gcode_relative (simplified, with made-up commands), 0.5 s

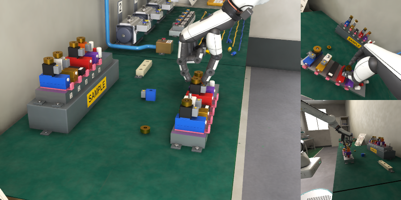R 503 117 119, 0 1 -100, 100 2 0, 13, tips 21 43 177, 22 90 179, 10 63 98, -14 59 88, -31 57 80. Base. Camera 350 1157 517, 24 -88 -41, -96 -27 2

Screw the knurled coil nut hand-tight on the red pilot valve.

G91 G1 X0.0 Y0.0 Z0.0 A0.0 B0.0 C0.0 S0.0
M100 (thumb) -14.7 12.8 -0.8
M100 (index) 16.8 -11.8 -0.8
